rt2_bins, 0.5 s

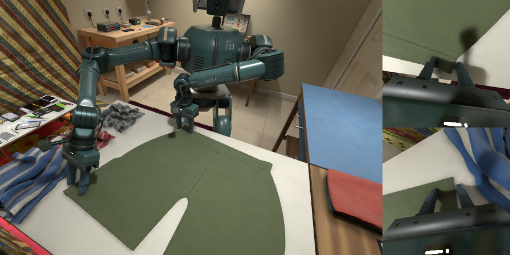R 631 -418 778, 45 -17 -88, -51 -85 -10, 49. L 322 -105 776, 5 9 -99, -51 -85 -10, 50. Base. Camera 942 -101 1275, -78 3 -62, -2 100 7

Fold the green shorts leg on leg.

0 129 128 127 121 133 122 150 128 129 125 119 133 128 149 128 128 128
